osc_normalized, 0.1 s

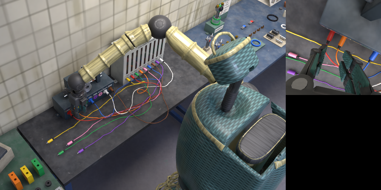R 702 270 917, 4 0 -100, 11 -99 0, 42. Base. Camera -266 881 2312, 44 -51 -74, -70 -71 7

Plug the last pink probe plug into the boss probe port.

[-0.048, 0.059, 0.014, 0.007, 0.002, 0.214, 0.22, 0.000, 0.000, 0.000]
